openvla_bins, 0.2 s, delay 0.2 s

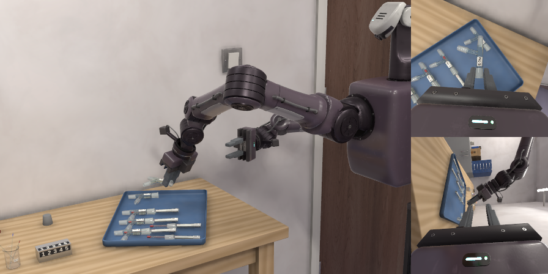R 81 45 1729, -65 21 -73, -3 -97 -26, 30. L -115 139 1628, -36 76 55, 66 -21 72, 18. Camera 633, -3 -97 -25

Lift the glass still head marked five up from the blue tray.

128 128 128 128 128 128 69 142 120 123 131 173 140 0
